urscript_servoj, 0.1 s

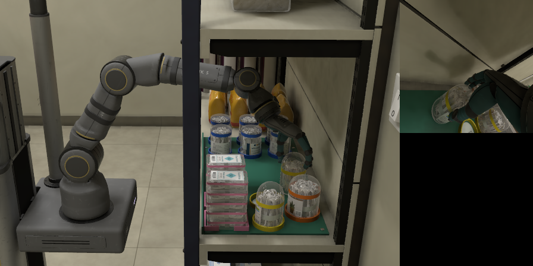R joints 0 20 -9 77 -34 47 53, 601 -141 78, 15 -15 -98, 69 -69 21, 66, tips 13 0 105, 18 78 106, 3 79 105. Torso joints 399. Base. Camera 399 -1247 631, -2 92 -40, 100 2 0
servoj([0.0022, 0.3481, -0.1502, 1.3418, -0.6020, 0.8174, 0.9301])
rq_move(47)
set_thumb([0.013, 0.000, 0.105])
set_index([0.018, 0.078, 0.106])
set_middle([0.003, 0.079, 0.105])
set_torso([0.399])
set_base([0.000, 0.000, 0.0000])

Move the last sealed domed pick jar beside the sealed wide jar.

servoj([-0.0054, 0.3509, -0.1575, 1.3753, -0.6178, 0.7878, 0.9586])
rq_move(58)
set_thumb([0.013, 0.004, 0.105])
set_index([0.018, 0.077, 0.106])
set_middle([0.004, 0.078, 0.105])
set_base([0.000, 0.000, -0.0001])
